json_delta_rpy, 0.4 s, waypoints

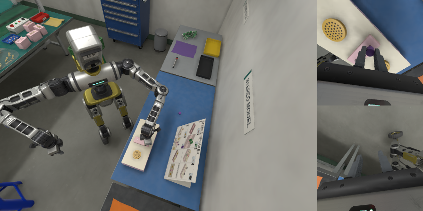R 330 -360 953, 0 0 -100, -100 1 0, 40. L 509 153 904, 0 0 -100, 96 -28 0, 21. Base. Camera 814 -7 1932, -44 31 -84, 47 88 8

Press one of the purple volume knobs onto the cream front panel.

{"right": {"position": {"x": -0.2, "y": 0.0, "z": 0.0}}, "left": {"position": {"x": 0.3, "y": 0.4, "z": -12.1}, "rotation": {"roll": -0.1, "pitch": 0.0, "yaw": -0.1}, "grip": 0.08}}
